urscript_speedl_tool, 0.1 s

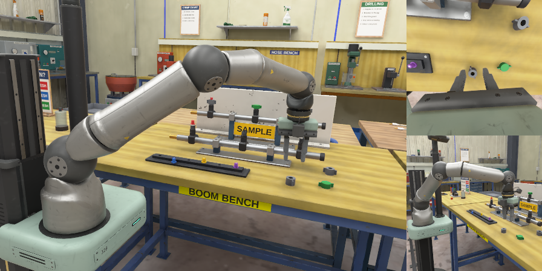R 296 290 887, 4 100 4, 98 -3 -20, 40. Base. Camera 372, 1 25 97, 100 -4 0

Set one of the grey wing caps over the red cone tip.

speedl(in_tool([-0.098, -0.033, 0.096, 0.04, -0.16, -0.18]), a=5)
rq_move(162)
set_base([0.000, 0.000, 0.00])
